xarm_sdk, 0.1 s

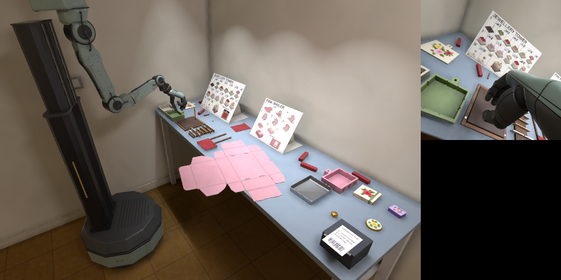R 519 299 119, 0 -1 -100, 97 25 0, 22, tips 19 36 148, 31 77 150, 8 77 150, -13 48 80. Base. Camera 507 -1412 824, 12 86 -50, 99 -16 -5
arm.set_servo_cartesian([518.8, 299.3, 119.4, -179.7, 0.4, 104.7])
arm.set_gripper_position(162)
arm.move_thumb(19.3, 35.8, 148.3)
arm.move_index(31.0, 76.6, 150.0)
arm.move_middle(7.9, 77.0, 149.8)
arm.move_ring(-13.2, 48.3, 79.7)
base.move(0.0, 0.0, 0.0)

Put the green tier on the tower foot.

arm.set_servo_cartesian([530.3, 345.7, 97.6, -180.2, 0.0, 109.2])
arm.move_thumb(19.1, 35.1, 148.7)
arm.move_index(30.8, 76.8, 150.5)
arm.move_middle(7.8, 76.3, 150.3)
arm.move_ring(-13.2, 48.3, 79.8)
base.move(-0.1, 0.0, 0.0)
